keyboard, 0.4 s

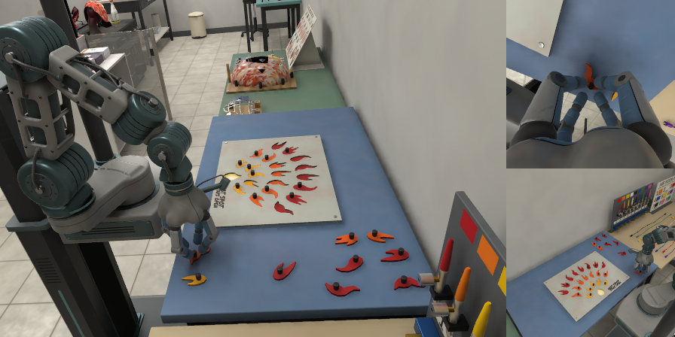R -191 603 650, 0 100 0, -33 0 -95, 24, tips 0 -21 157, 22 0 158, 0 22 158, -21 0 157. Base. Camera 642, -5 53 85, 100 9 0

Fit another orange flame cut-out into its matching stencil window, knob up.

> a1 f12 s1 x16 thumb 0 5 0 index -4 0 0 middle 0 -4 0 ring 4 0 0
